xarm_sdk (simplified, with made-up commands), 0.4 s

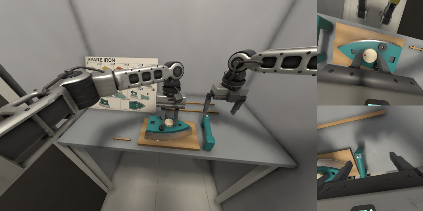R 499 -225 113, 0 0 -100, 3 -100 0, 110. L 443 -9 83, -28 0 -96, 1 100 0, 39. Base. Camera 126 8 416, 79 7 -61, 9 -100 0
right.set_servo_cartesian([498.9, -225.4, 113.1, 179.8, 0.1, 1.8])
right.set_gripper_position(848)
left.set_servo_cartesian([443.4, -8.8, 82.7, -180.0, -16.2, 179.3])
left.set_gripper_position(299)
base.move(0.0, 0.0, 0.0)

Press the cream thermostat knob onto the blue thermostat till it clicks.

right.set_servo_cartesian([471.8, -201.8, 117.6, 179.8, 0.1, -2.3])
right.set_gripper_position(371)
left.set_servo_cartesian([443.9, -8.3, 92.4, -180.0, -16.2, 179.3])
left.set_gripper_position(415)
base.move(-0.1, 0.0, 0.0)
